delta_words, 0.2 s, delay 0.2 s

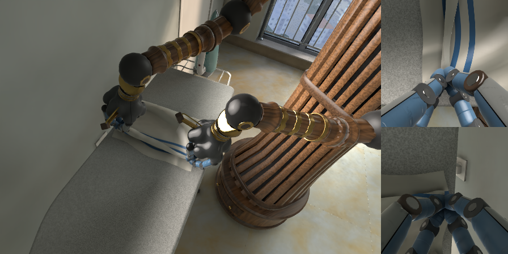R -197 599 480, -32 94 13, -38 -25 89, 0, tips 0 -9 179, 9 0 181, -1 9 181, -12 3 180. L 62 600 358, -32 94 12, -38 -25 89, 2, tips 0 9 181, 6 -2 182, -1 -12 180, -11 1 182. Camera 1515, 8 78 63, 100 -10 0

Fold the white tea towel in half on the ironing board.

R left 2 down 8 near 6 tipnear 1t500525483i462500471m501462471r537497474 L left 2 down 7 near 7 tipaway 0 close 2t500466475i450502461m501546464r545499461
